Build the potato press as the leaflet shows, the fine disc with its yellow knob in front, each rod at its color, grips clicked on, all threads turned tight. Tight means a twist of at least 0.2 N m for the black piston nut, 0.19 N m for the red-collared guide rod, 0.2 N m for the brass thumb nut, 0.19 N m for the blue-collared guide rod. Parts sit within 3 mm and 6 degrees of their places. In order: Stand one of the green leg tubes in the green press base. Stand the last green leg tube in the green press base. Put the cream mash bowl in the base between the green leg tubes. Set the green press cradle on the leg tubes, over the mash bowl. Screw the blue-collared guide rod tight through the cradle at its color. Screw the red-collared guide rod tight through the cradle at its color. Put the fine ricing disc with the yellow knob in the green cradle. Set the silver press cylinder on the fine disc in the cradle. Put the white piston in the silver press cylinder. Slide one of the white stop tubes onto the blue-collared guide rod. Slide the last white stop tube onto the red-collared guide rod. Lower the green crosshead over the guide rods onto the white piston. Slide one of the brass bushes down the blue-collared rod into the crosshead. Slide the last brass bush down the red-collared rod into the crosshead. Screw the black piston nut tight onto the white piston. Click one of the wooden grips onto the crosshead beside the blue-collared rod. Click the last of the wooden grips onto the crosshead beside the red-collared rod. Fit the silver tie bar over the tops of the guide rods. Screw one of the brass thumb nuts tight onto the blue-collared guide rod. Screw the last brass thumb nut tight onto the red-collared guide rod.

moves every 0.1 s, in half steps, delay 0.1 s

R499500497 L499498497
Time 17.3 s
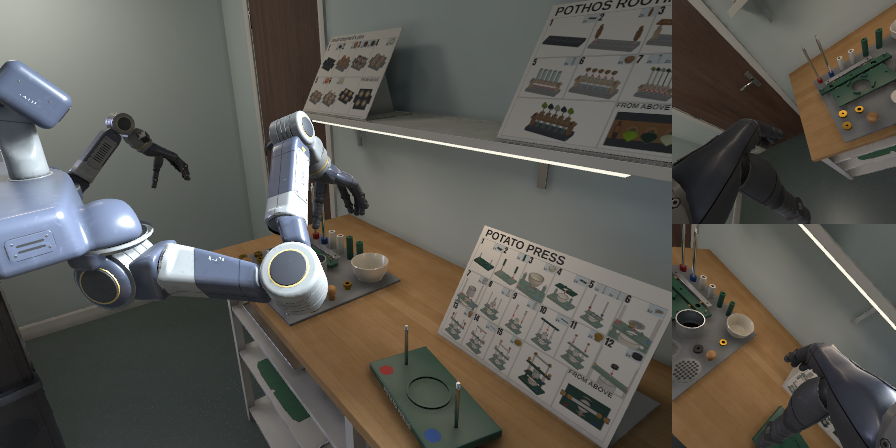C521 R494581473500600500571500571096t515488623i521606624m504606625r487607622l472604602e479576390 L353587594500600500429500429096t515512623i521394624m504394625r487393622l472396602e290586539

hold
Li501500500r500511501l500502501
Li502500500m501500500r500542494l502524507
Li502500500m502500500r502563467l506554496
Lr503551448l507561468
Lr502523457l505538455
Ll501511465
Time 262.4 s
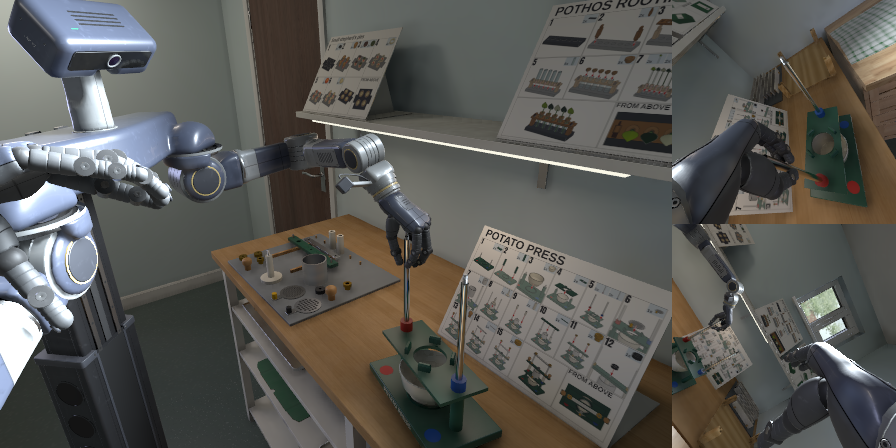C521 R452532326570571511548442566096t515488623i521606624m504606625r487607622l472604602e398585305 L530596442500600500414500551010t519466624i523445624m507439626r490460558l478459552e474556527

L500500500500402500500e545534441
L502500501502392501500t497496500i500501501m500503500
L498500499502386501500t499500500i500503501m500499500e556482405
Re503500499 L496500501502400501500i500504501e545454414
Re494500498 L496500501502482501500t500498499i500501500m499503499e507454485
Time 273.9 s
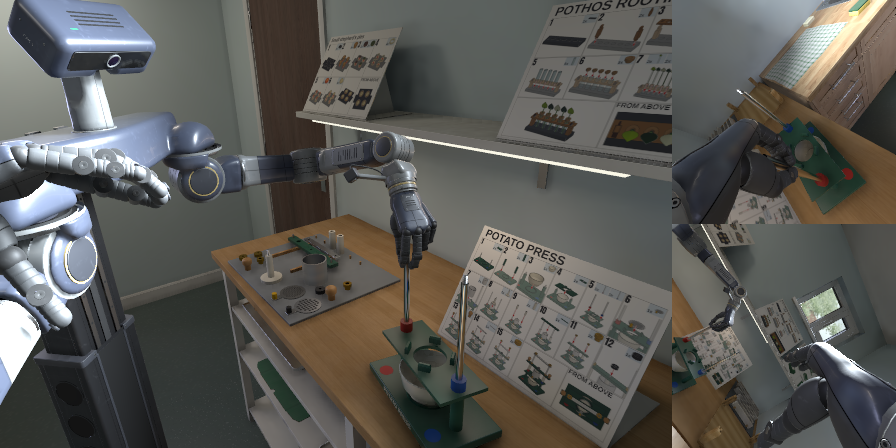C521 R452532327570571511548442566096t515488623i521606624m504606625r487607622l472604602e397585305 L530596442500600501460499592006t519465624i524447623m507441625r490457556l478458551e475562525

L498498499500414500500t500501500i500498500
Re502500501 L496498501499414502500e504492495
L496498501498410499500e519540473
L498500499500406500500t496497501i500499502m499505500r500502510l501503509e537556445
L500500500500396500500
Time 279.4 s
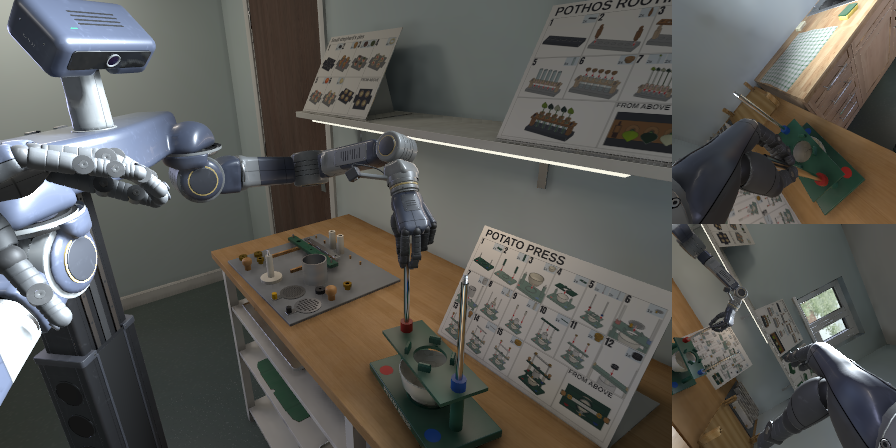C521 R451532327570571511548442566096t515488623i521606624m504606625r487607622l472604602e397585305 L530596442499600500465499594007t520465624i523447624m507440625r490459557l478460552e476563524

L498500499500412500500i500498500m500499500
L496498499500412500500m500501500e499490504
L496498499498412499500e516534476
L498498499498410499500t496496500i501502501m500505500r500501509l501501507e531562451
L499500502500400500500m500505500e543540432
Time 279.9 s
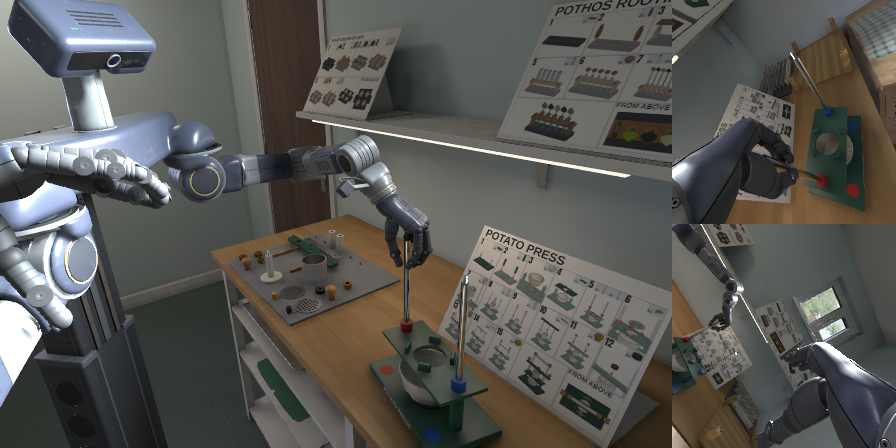C521 R452532326570571511548442566096t515488623i521606624m504606625r487607622l472604602e397585305 L530596442500600499407500536007t519465624i523445625m507440625r491460559l478460554e477566522

L499502502501390503500t496496500i501503501m500505500
L498500499501386503500t498499500i500501500m499502499e555476411
L497500501502400501500t501490497i499503498m499505497r500499499l500500499e545442420
L497500501502482501500t503482493i498506497m499510495r500500497l500500497e509442492
L495500503502568501500t504478491i498508496m499513494
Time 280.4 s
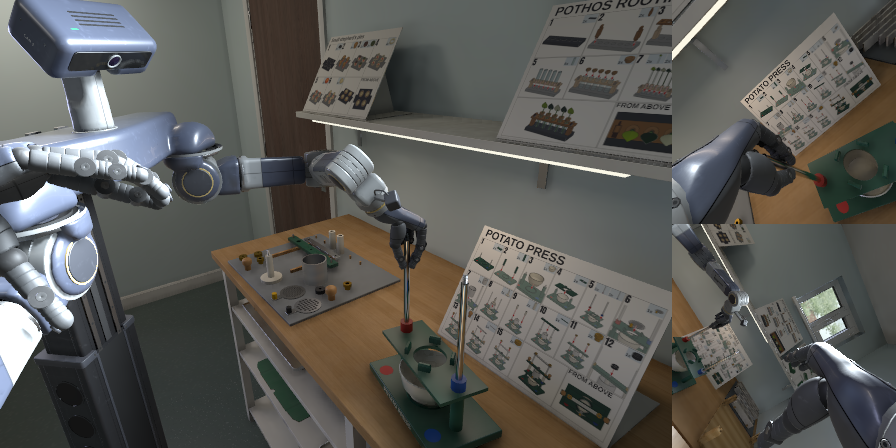C521 R452533326570571511548442566096t515488623i521606624m504606625r487607622l472604602e397585305 L531597441500600499407500463001t516462624i523450624m506441626r490460564l479461558e486558508

L494500506500604500500t502484493i499505498m499511495r500500497l501500497e454512584
L496500505500606500500t500486494i499503498r500500497e449522578
L497498503500600500500t498485494i498505498m500511495l501499498e454496563
L497500501500592500500t497484493i498507497m500511494r500500497l500500498e462462551
L499498502497586501500l500500498e479482527
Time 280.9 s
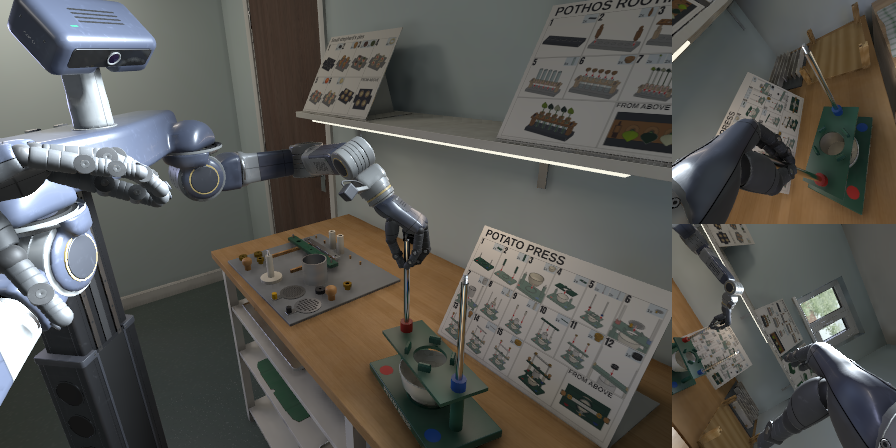C521 R452533327570571511548442566096t515488623i521606624m504606625r487607622l472604602e397586305 L530597442500600501416500554000t520460623i523449624m505444625r491460560l479460554e474557526

L499498502497586501500t496483493m500510495r499499497l500500498
L499498502497586501500l500499498
L499498502497588501500e523534470
L502498501498596499500
L502498501500602500500t495483492r500499499l500499499e547508433
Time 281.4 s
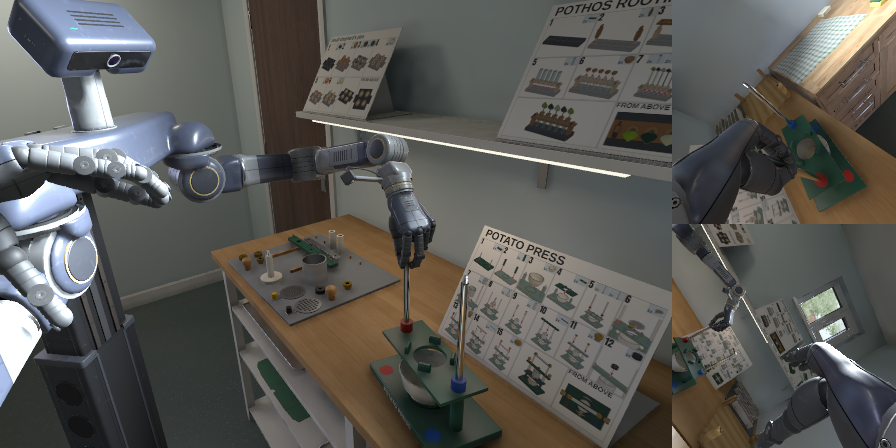C521 R452532327570571511548442566096t515488623i521606624m504606625r487607622l472604602e397585305 L530597442500600500475500597000t520460623i523449624m505444625r490459557l479459552e475563525

L500498500499608502500
L501498498499604502500e551482407
L499498496497564501500t494483493r500498499
L499496496
L499496496500504500500
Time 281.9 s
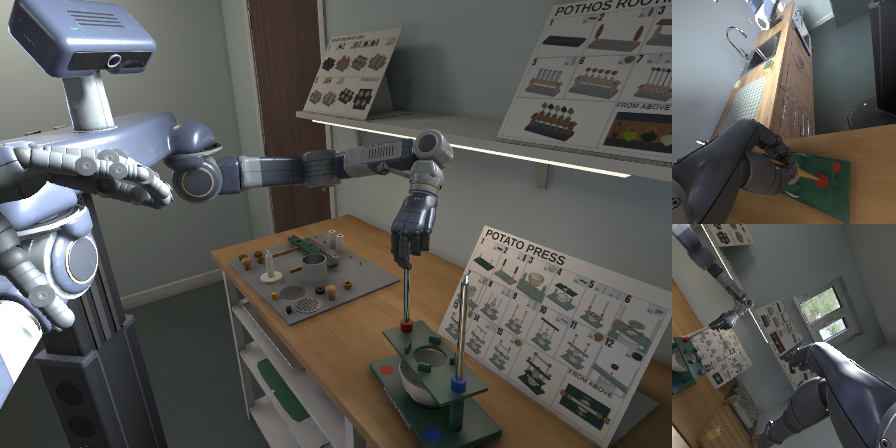C521 R452532327570571511548442566096t515488623i521606624m504606625r487607622l472604602e397585305 L530597443500600500550500586000t520460623i523449624m505444625r490458556l478458551e486562507

hold
L499498496500490500500t495488495i499505498m500507497
L499498496502446501500t498496499i500501500m500502499e476508547
L499498496500404500500t500501500i500499500m500499500
L499498496497392501500t500502500i500497500m500498500e451506579
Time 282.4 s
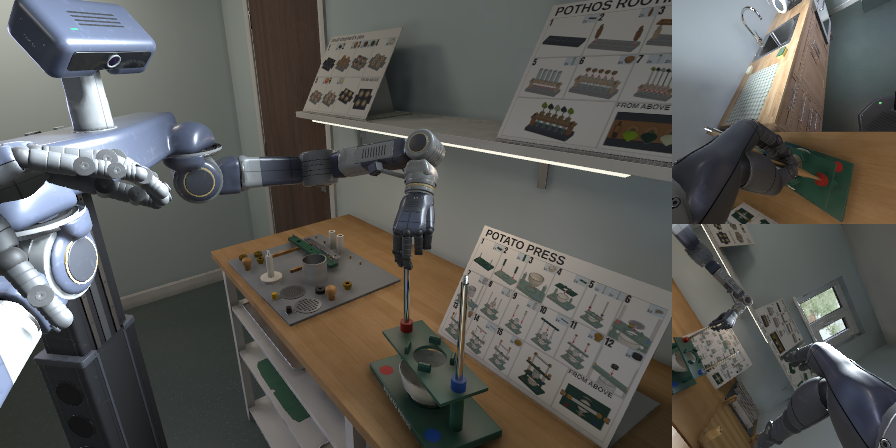C521 R452532326570571511548442566096t515488623i521606624m504606625r487607622l472604602e397585305 L530597443500600501515499599001t520462624i524449624m505443625r490457556l478458551e481564516

L499498497497396501500t500502500i500496500m500497500
L499498497498404499500t500501499i500497500m500497500
L497498497498410499500i500498500m500498500e477462530
L496498499500414500500t500500499
Re500500500 L496498501500416500500e503480497
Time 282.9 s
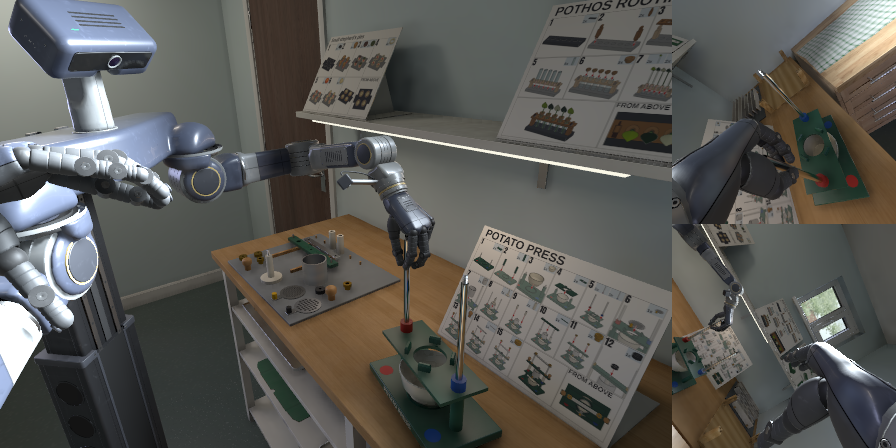C521 R452533326570571511548442566096t515488623i521606624m504606625r487607622l472604602e397585305 L530597442500600501438499578008t520465623i524445624m505440625r490457556l478458551e474559527

Re499500502 L498498499498416499500e521528475
L500498500498412499500t495499501i500501501m501505500r500503510l501503509e534552454
L500500500499400502500
L500502500501390503500i500502501m501505500
L497500501502386501500t498502500i500504500m500500499
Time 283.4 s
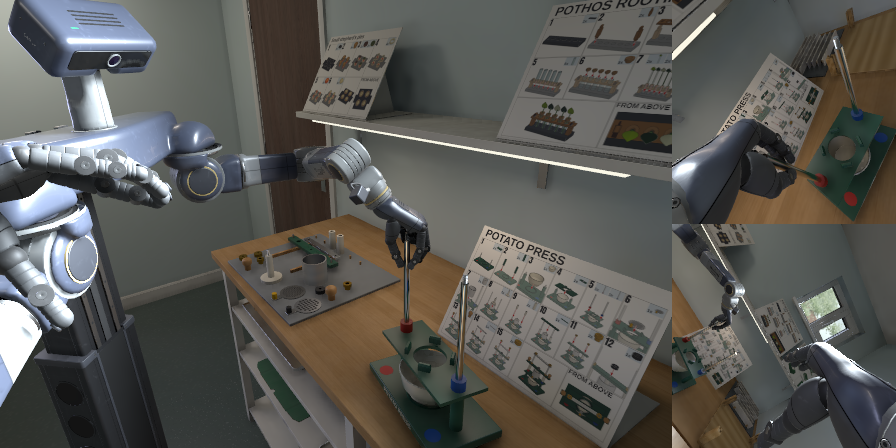C521 R452532327570571511548442566096t515488623i521606624m504606625r487607622l472604602e397585305 L531596442500600499400500491006t516465624i524445625m507442626r490460565l479461559e483560515

L496498501502414501500t499499500m500502499e539458425
L496500501502500501500t501490497i499503498m499507497r500500499l500499499
L494500504502578501500t502482494i498505497m499512495r500500497l500500497
L492502506499606502500t502478491i498507496m499514493l501500497e451524585
L494500506499606502500t500481492r500500497l501500497e450524574
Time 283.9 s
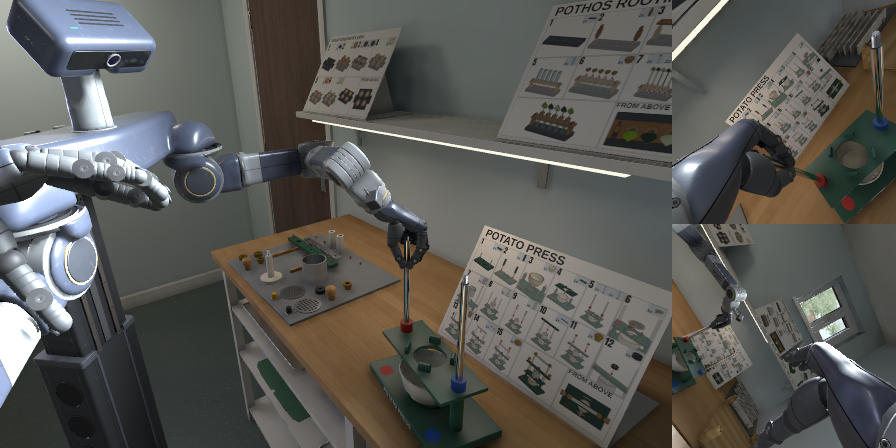C521 R452532326570571511548442566096t515488623i521606624m504606625r487607622l472604602e397585305 L530597442500600500400500505000t518460623i523450624m506442626r490460563l479461557e481558518

L497500503500600500500t498483493r500500497l501499497e460528552
L499500502498594499500
L499498502497590501500t496484493i498505498r500500497l500500498
L499498502497588501500t495484493m499512495l500500498
L499500502498590499500r500499497l500500498
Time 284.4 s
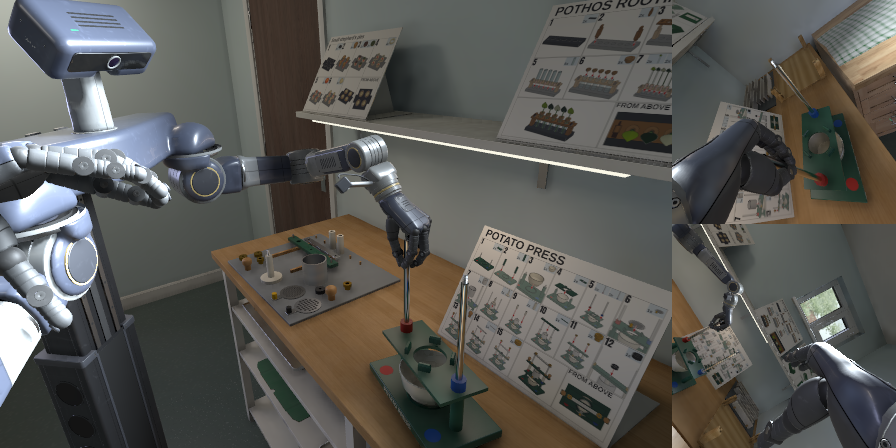C521 R452532326570571511548442566096t515488623i521606624m504606625r487607622l472604602e397585305 L530597442499600500442499581000t519460623i523450624m506444625r490460559l479461554e474566526

L499500502498596499500e527512463
L501500503499602502500
L502500501499608502500t494483492r499499499l500499499e549486428
L503500499500612500500t495484493e556466411
L501498498500554500500t497492497i500503499m501505498
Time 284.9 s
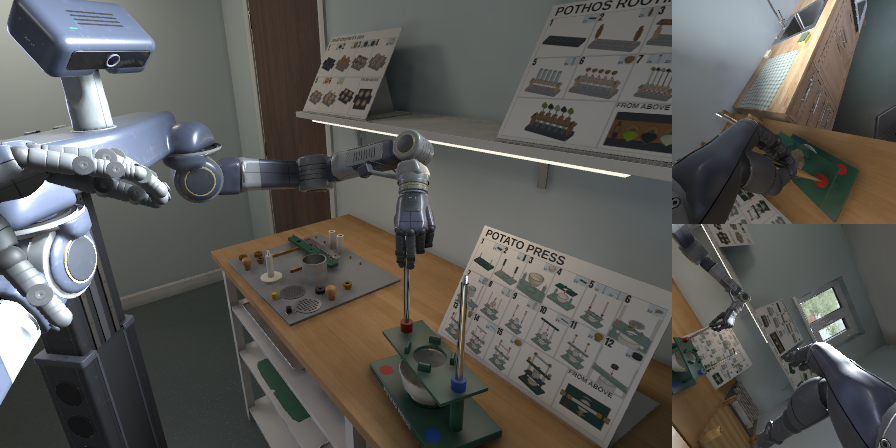C521 R452532327570571511548442566096t515488623i521606624m504606625r487607622l472604602e397585305 L530597443500600500536500593000t520460623i522450624m505445625r490459557l479459552e484565510

L501498496500460500500t500501500i500499500m500499500r501501500l500501501
L499498497500406500500t499501500i500498500m500498500e458514570
L498498499500394500500t499502500i500496500m499497500
L500500500499398502500t499502500i500497500m499497500e461492555
L499500497497404501500
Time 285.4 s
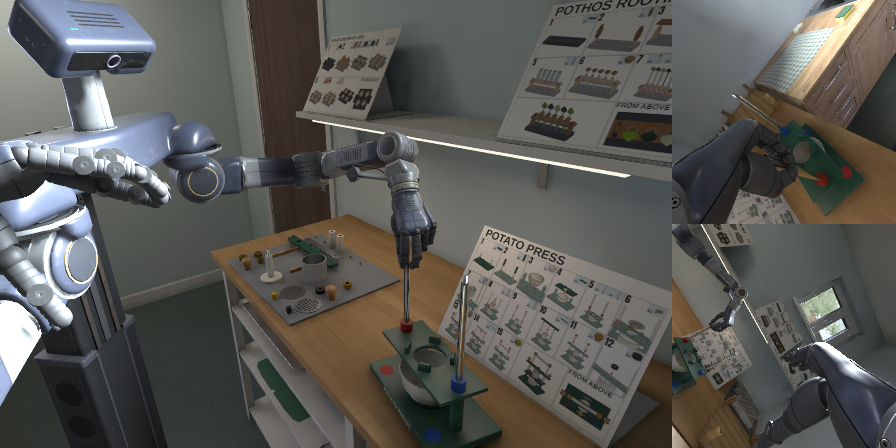C521 R451532327570571511548442566096t515488623i521606624m504606625r487607622l472604602e397585305 L530597442499600501467499594005t520464624i523446624m504442625r491460557l478460553e476565524

L499498497498408499500
L496498499500410500500e501504498
L496498501500406500500t499499499e520550464
L497500501500400500500t495497501i501501502m503505500r499500509l501500507e533556444
L500500500500394500500t495498501
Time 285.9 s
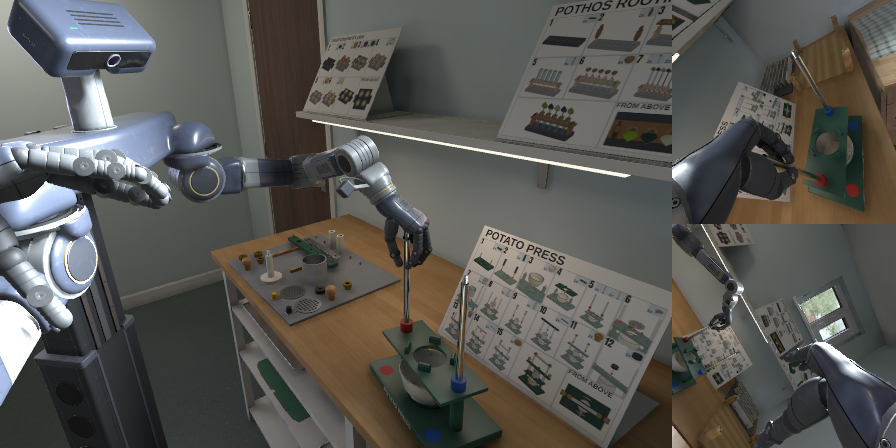C521 R452532326570571511548442566096t515488623i521606624m504606625r487607622l472604602e397585305 L530597442500600499406500533006t518464623i523445625m505441626r491460559l479461554e477570521

L500500500502390501500t497498501i501503501m502503500
L497500501502386501500t500495499i499503499m500504498e553472408
L496500501502412501500t502486495i498506497m499508496r500500498l500500498e539444431
L496500501502498501500t504479491i498508495m499512493r500500497e504448508
L494500504501576503500t503480491i498508496m499514493r500500497l501500497e469494568
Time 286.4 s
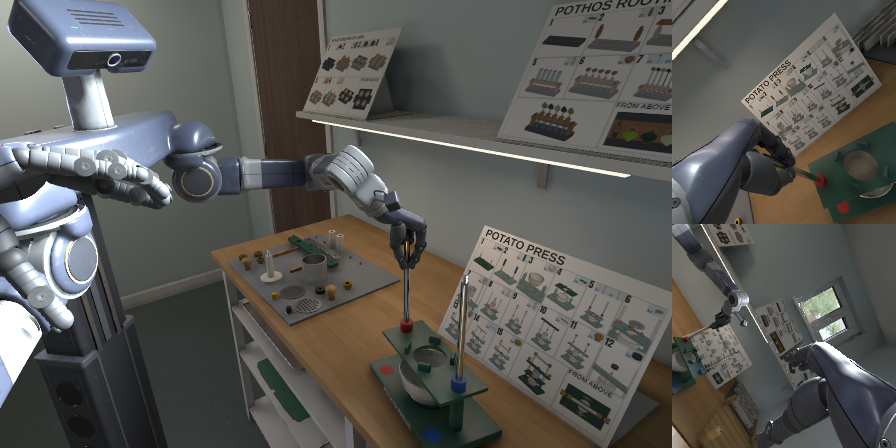C521 R452533326570571511548442566096t515488623i521606624m504606625r487607622l472604602e397585305 L531597441501600499406500465000t517461624i523451624m506441626r490460564l479461558e486561508

L494500506501606503500t501487495i499504499m499512495r500500497l501500497
L496500505500608500500t499486494i499506498m499513494r500500497
L497500503498602499500t499484493i498507497m499514493r500500497l500500498e455502561
L497500503498594499500t498482492i498508496r500499497l500500498e465466548
L497498503498588499500i498507497m499513494l500500498e477474530
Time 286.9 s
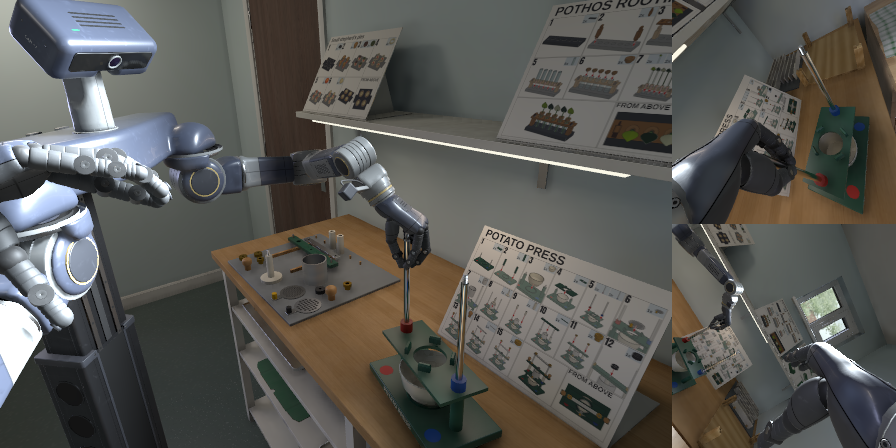C521 R452532327570571511548442566096t515488623i521606624m504606625r487607622l472604602e397585305 L530597442500600501418500558000t519460623i523450624m506443625r490460560l479460554e474562526

L499498504497586501500r500499497l500499498
L499498502499588502500
L499498502500592500500
L499498502497596501500r500499499l500499499e538514447
L500498500499602502500
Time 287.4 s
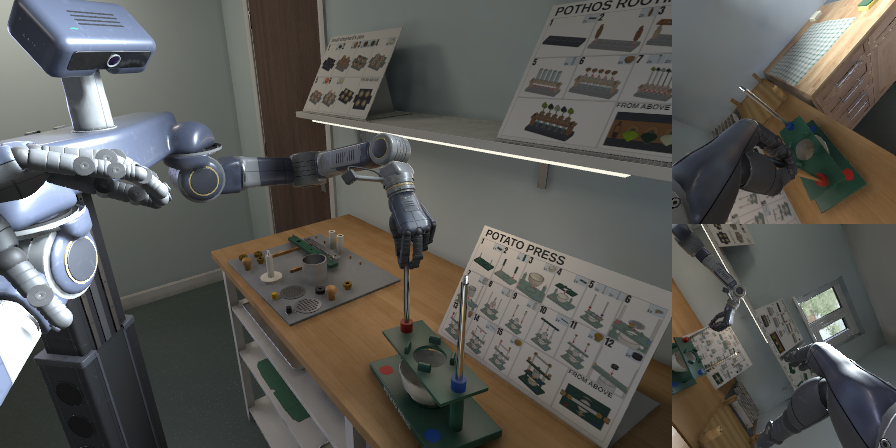C521 R452532327570571511548442566096t515488623i521606624m504606625r487607622l472604602e397585305 L530597442500600500490500600000t520460623i523450624m506444626r490459557l478459552e478566520

L500500500500612500500e556478411
L500498500497572501500t498490496i499504498m500506497
L501498498499480502500t499499500i500501500m500501500
L499498497502412501500t499501500i500499500m500498500
L498498499500394500500t499502500i500497500m500497500e453506573
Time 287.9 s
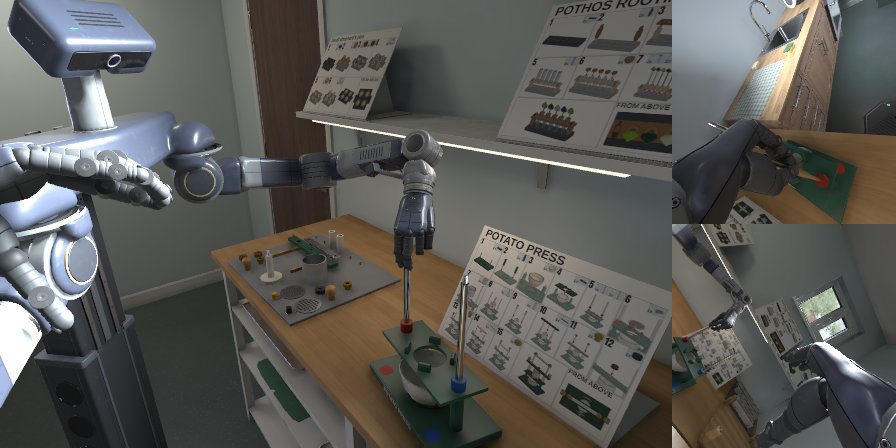C521 R452533326570571511548442566096t515488623i521606624m504606625r487607622l472604602e397585305 L530597442500600501509499600001t521463624i524449625m506443626r490458556l478459551e481566517

L498500499498398499500t499502500i500496500m500496500
L498498499498406499500t499502500i500496500
L499498497500412500500e480466529
L498500499499412502500e495474509
L496500499500410500500e511522485
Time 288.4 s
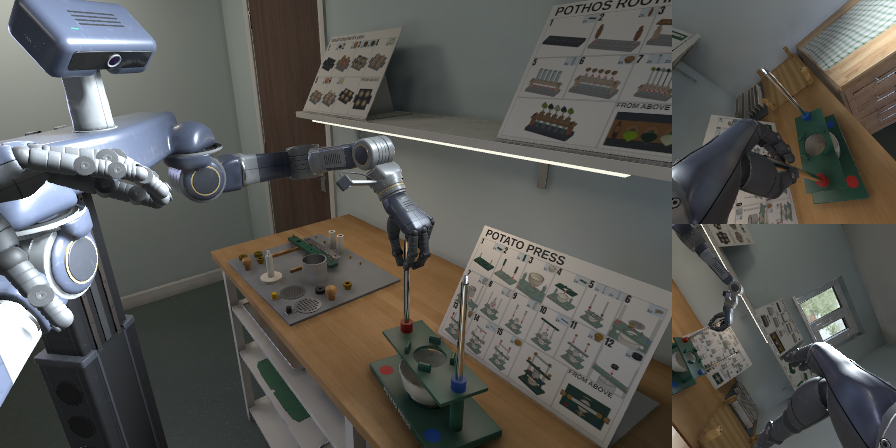C521 R452532326570571511548442566096t515488623i521606624m504606625r487607622l472604602e397585305 L530597442499600500428499569008t520465624i524445624m506439626r490458556l478459551e474560527

L498498499500408500500t495498500i500501501m500505499r500502510l501502508e527562456
L499498502500400500500t495497500i500502501m500506499e540548435
L499500502500390500500i500503500m500506499
L498500499502386501500t499500500i500503500m500502499
L498500499502390501500t501491497i499504498m500506497r500499499l500500499e551450409
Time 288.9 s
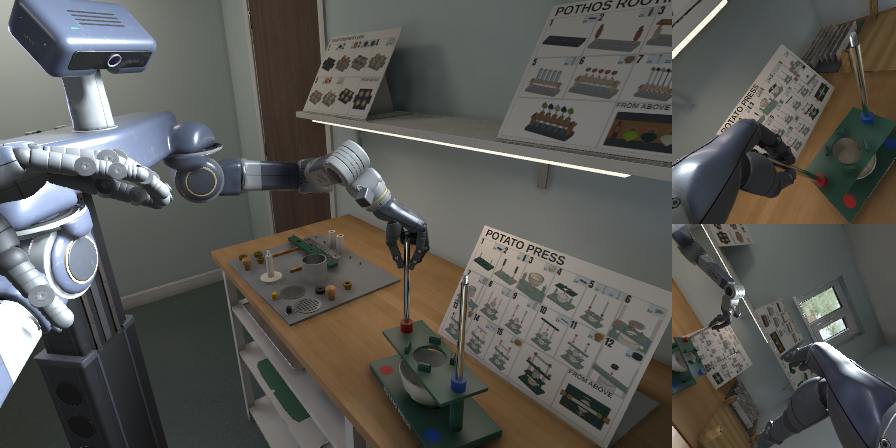C521 R452532326570571511548442566096t515488623i521606624m504606625r487607622l472604602e397585305 L531597442500600499402500479005t515465624i524447625m506442626r490460566l479461559e484568510

L496500501502462501500t503482493i498507497m499510495r500500497l500500497e518422483
L495500503502556501500t503479492i498508496m499513494
L494498506501600503500t502483494i499505498m499512494r500500497l501500497
L496498507499608502500t500484494m500513494r500500497e449528578
L497500503498602499500m500513493r500500497l501499498e452516564
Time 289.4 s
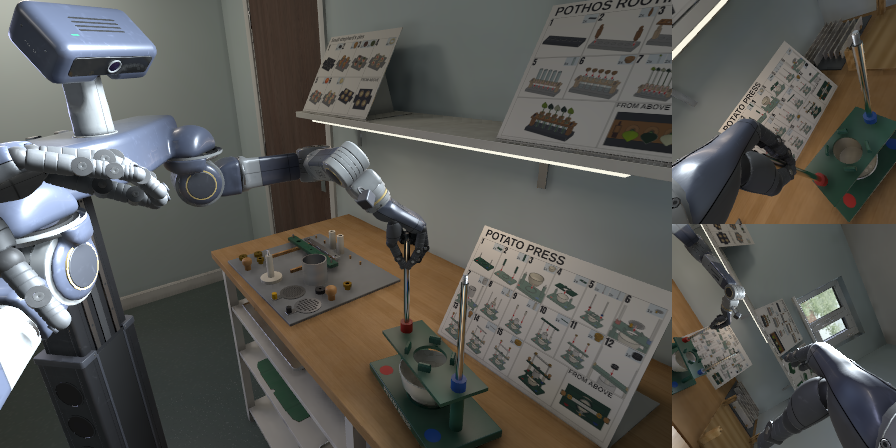C521 R451532326570571511548442566096t515488623i521606624m504606625r487607622l472604602e397585304 L530597442500600500400500507000t519459623i523451624m505442626r490460562l479461556e482560516

L497500501498594499500t497484493i498507497m500514493r500500497l500500498e460482552
L497500501500588500500t497483493m499513494r500500497l500500498e474470536
L497498501500586500500
L499498502497586501500r499499498l500499498e504526493
L499498502497588501500
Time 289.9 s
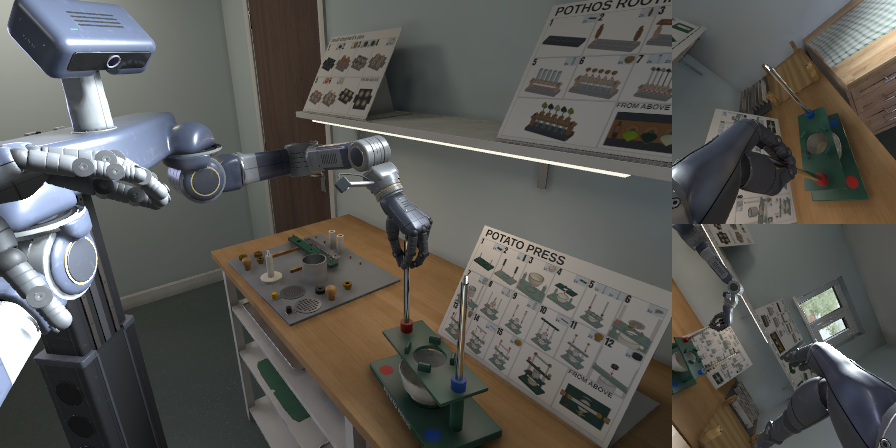C521 R452532326570571511548442566096t515488623i521606624m504606625r487607622l472604602e397585305 L530597442500600501448499586000t520460623i523450624m505444625r490460558l479460553e474561527

L499498502498594499500t496482492r500499498
L500498500500600500500
L500498500500606500500t494482493r500499499l500499499e553490421
L500498500499608502500
L500498500499572502500t497481492r499498499
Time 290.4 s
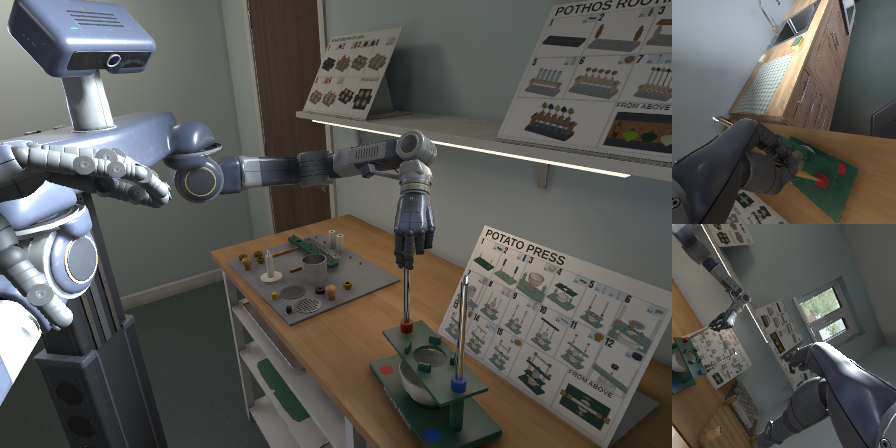C521 R452532327570571511548442566096t515488623i521606624m504606625r487607622l472604602e397585305 L530597443500600500540500591000t522459623i524449624m505446625r490459556l478459551e485563510

L501498498500528500500
hold
hold
Lt496482492i497510496
Lt495488495i498505498m500505497r500500502l500501501
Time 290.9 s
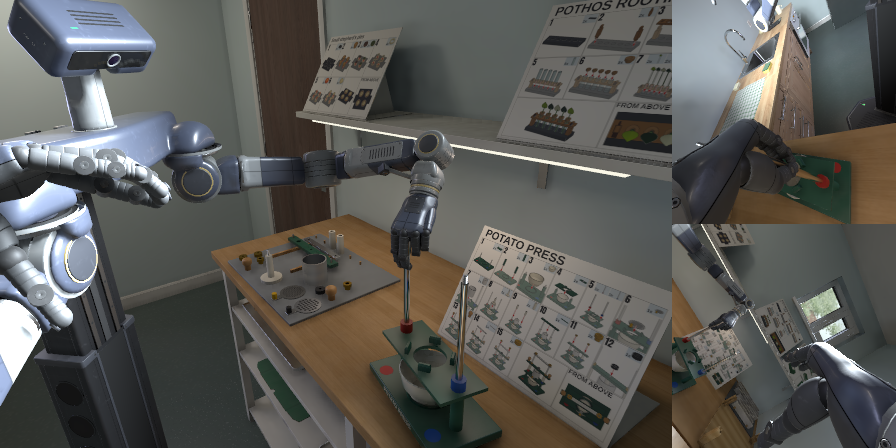C521 R452532327570571511548442566096t515488623i521606624m504606625r487607622l472604602e397585305 L530597442500600500551501586000t523459623i523448625m505447625r490457556l478458551e487562506

Lt493502499i500495500m501495499r500501504l501502505
Lt492512501i501488501m501488501r500502508
Lt492514502i501487501m501488501r500501505l501501507
Lt491514501m501491501
Lt496507500m500497500r500500502
Lt499501500r500500502
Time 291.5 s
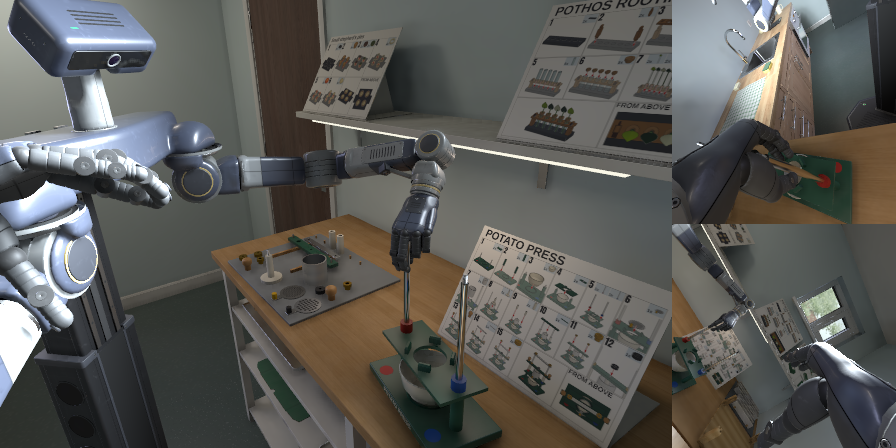C521 R452533326570571511548442566096t515488623i521606624m504606625r487607622l472604602e397585305 L530597442500600500551500586025t514474624i524435626m506433625r490459563l479461559e487562506

L494498504500498500500t501499500i500499500
L496500505498486506500r500500501
L499502504499470510500t501500500i500498500m500499500r500501501
L501504503498458514500
L501506504494452517500t501502500i500498500m500498500e484516530
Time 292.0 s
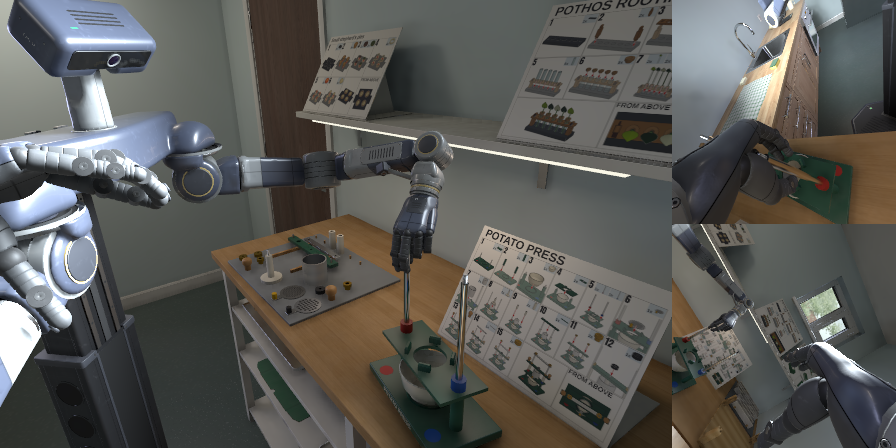C521 R452532326570571511548442566096t515488623i521606624m504606625r487607622l472604602e397585305 L530597442495600499537503593026t515474624i524433626m506433625r490460566l479461559e485565509

L502506507493438521500
L502508507494424525500t500503500i500498500m500498500
L500510506493418529500e459526554
L499512508493414529500t500502500i500497500m500497500e454520557
L499514508493414529500e450516555
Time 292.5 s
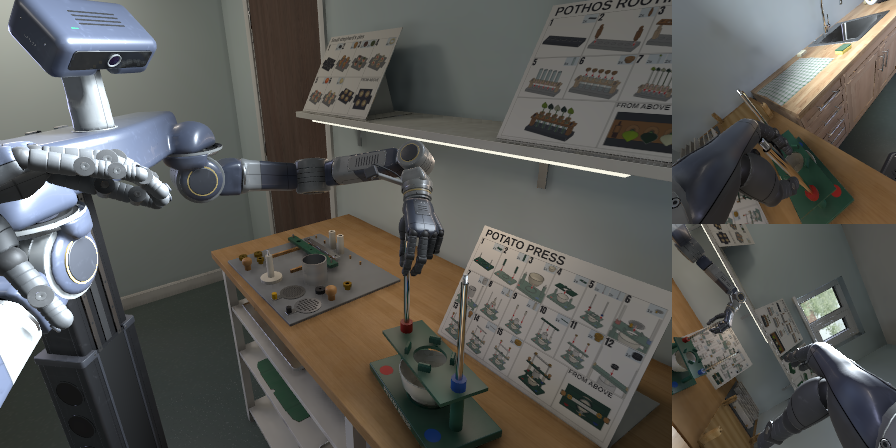C521 R452532326570571511548442566096t515488623i521606624m504606625r487607622l472604602e397585305 L530599442478597485478510597031t515476624i524430626m506431625r490460566l479461559e478570520

L498518506491416529500t500502500m500498500e455510546
L498536506492426525500e460508538
L499558504496442520500e469518524
L497582501498466512500e479534508
L497596501499488504500e485546495
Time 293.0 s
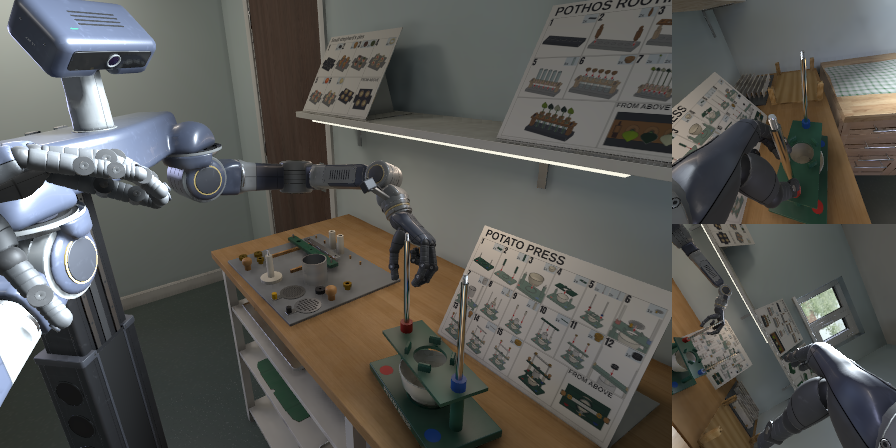C521 R452532327570571511548442566096t515488623i521606624m504606625r487607622l472604602e397585305 L531611443475588461416500554035t515478624i524428626m506428625r490460566l479461559e465576532

L499588502e486546491
L499570502e491538489
L497552501e495528490
L495538503e496520494
L497524501
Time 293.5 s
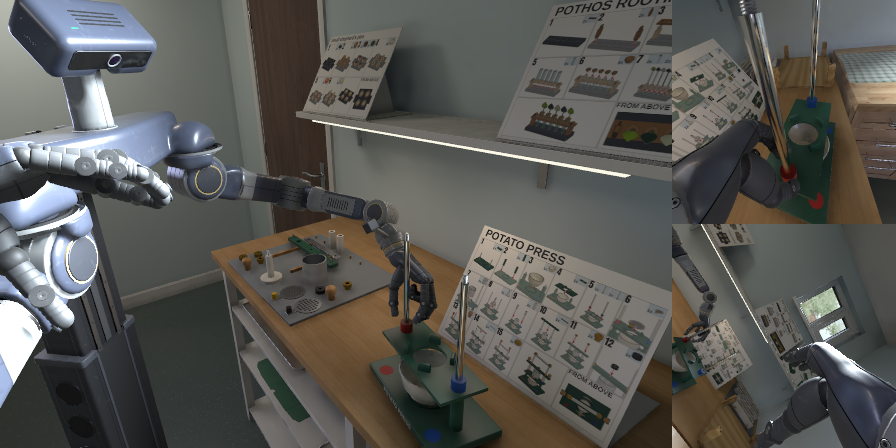C521 R452533327570571511548442566096t515488623i521606624m504606625r487607622l472604602e397585305 L531631443475588460415500552036t515479624i524428626m506428625r490460566l479461559e462585530

L497516501t500496500i499505500m500503500
L497510501t500495500i499507500m500505500
Lt500495500i500507500m500505500
Lt500496500i500507499m500505500
Lt500496500i500507499m500505500
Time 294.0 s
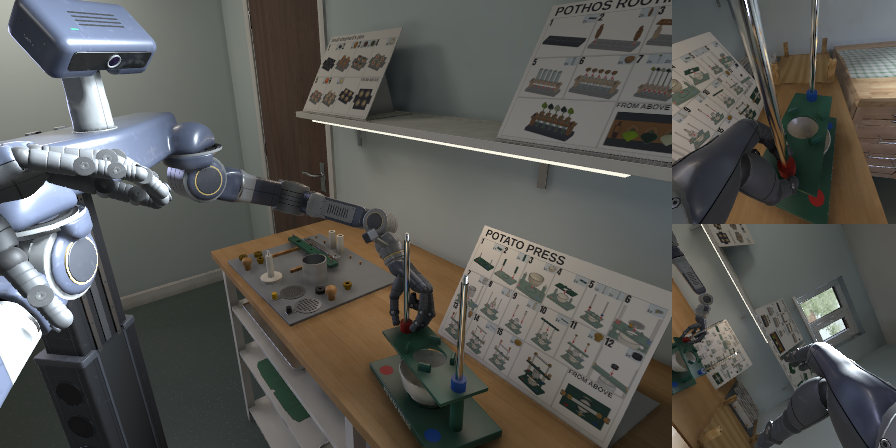C521 R452532326570571511548442566096t515488623i521606624m504606625r487607622l472604602e397585305 L530634443475588460415500552026t515474624i524434626m506432625r490460566l479461559e462587529

Lt500496500i500502499m500505500
Lt500496499i499504499m500502499
Lt502480493i498511496m500509496r500500498l500500498
Lt504467486i497518493m499515492r500500497
Lt504465484i497520492m499518492r500500497l501500497
L499498502500502500500t503474490i497516495m499514495r500500497
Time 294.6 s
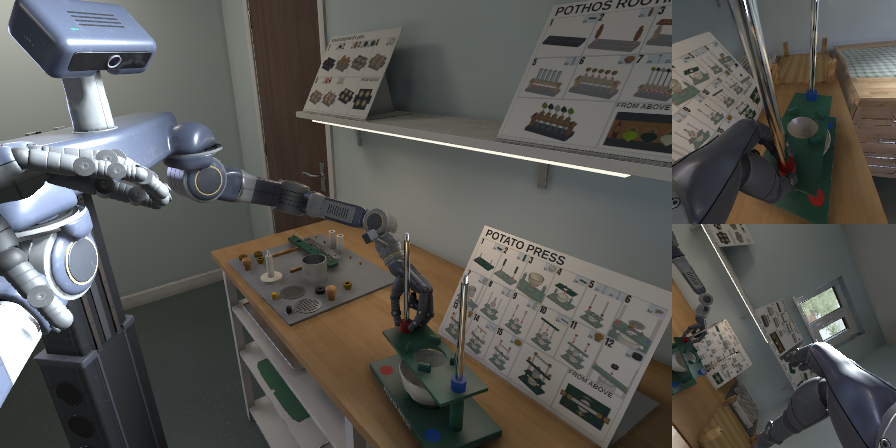C521 R452532326570571511548442566096t515488623i521606624m504606625r487607622l472604602e397585305 L530634443475588460415500552018t515469624i524437625m506435625r490460563l479460558e462587529

L501498503500516500500t503471488i497517494m499515494r500500497l501500498
L502500501500534500500t503475490i497515495m500513495r500500497l500500498
L502500501500544500500t503471488i498517494m500514494r500500497l500500498
L503500499500546500500t502467485i497519492m500515493r500499497l500500498
L501498498499546502500t500470487i497517493m500513494l500499498e546486456
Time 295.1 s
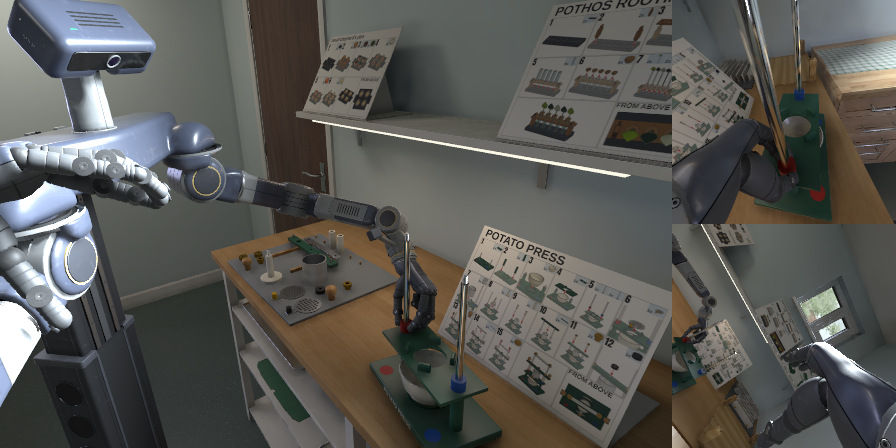C521 R452532326570571511548442566096t515488623i521606624m504606625r487607622l472604602e397585305 L531634443468588466428500569018t518470624i524437626m506436624r490460560l479460555e466588524

L499498497499544502500t498472488i497515494m500511495r500499498l500499498
L498498499500530500500t498468486i498518494m500513495r500499498l500499498
Lt498464483i498519493m500514494
Lt498462482i497520492m500515494r500499499l500499499
Lr499498499
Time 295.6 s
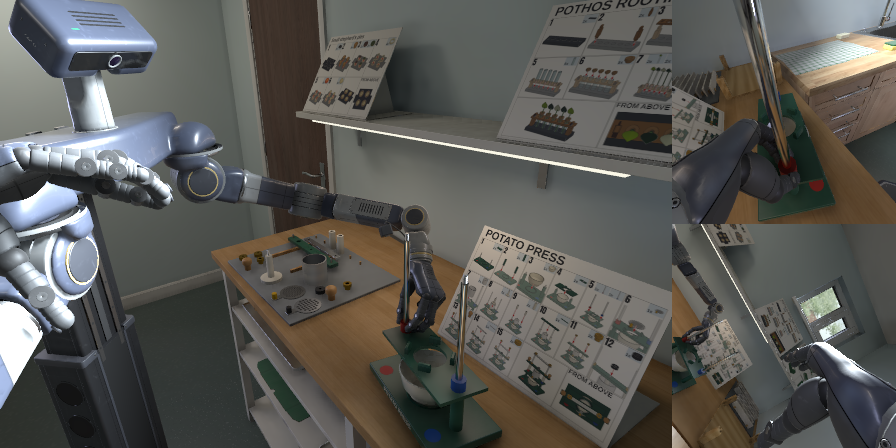C521 R452533326570571511548442566096t515488623i521606624m504606625r487607622l472604602e397585305 L531635443459588477452500588018t519471624i524438625m505437624r490459556l478459551e474585516

Lt498470487i498516494m500512495r500499500
Lt499488496i500506498m500505498
Lt500501500i501500500m500499500r500501500l500501500
Lt500502500i500498500m500498500r500501500
Lt500503500i500497500m500496500
Lt500504500i500496500m500495500
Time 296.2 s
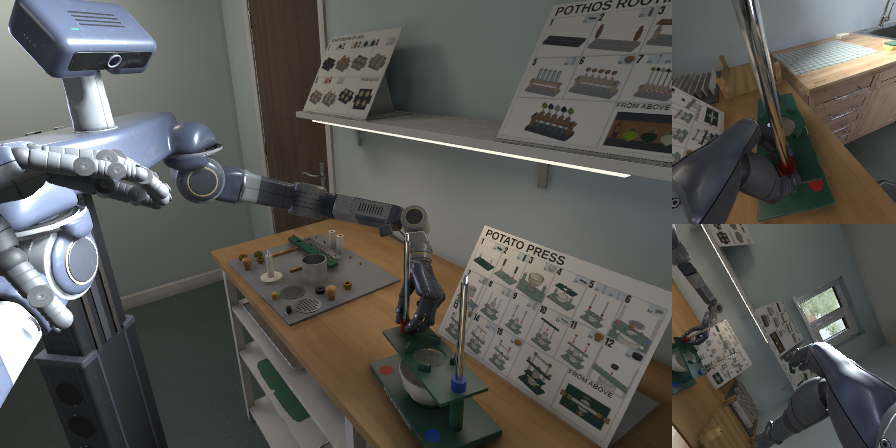C521 R452532326570571511548442566096t515488623i521606624m504606625r487607622l472604602e397585305 L531634443459588477452500588023t519473624i524435625m505435624r490459556l478459551e475585516

Lt498505500i500494500m501494501r500500503l501501503
Lt497503500i500496500m501497501r500501504
Lt497501500m501499501r500501507l501501506
Lt498500500m501499501
Lr500500504
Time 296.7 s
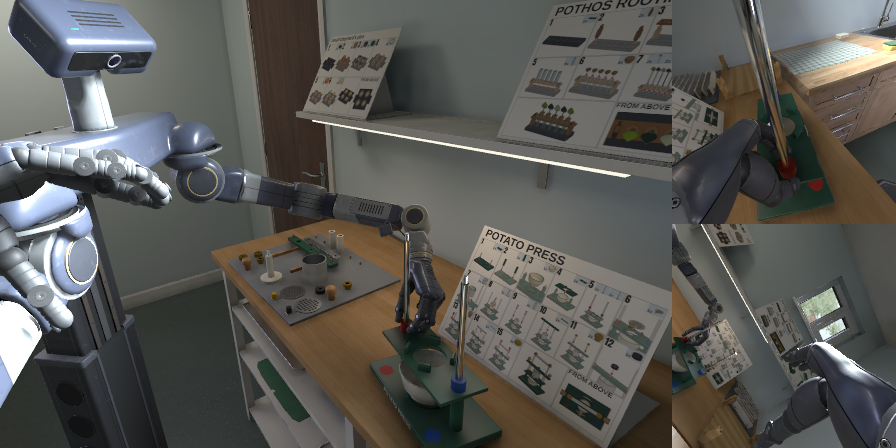C521 R452532326570571511548442566096t515488623i521606624m504606625r487607622l472604602e397585305 L531634443458588477452500588032t516477624i524430625m506430625r490460563l479461557e475585516

Ll500500502
Lm500499501r500500502l500500502
L497498501500496500500
L497500503500474500500
L494500506500448500500e453510552
L493500508500434500500e445504560
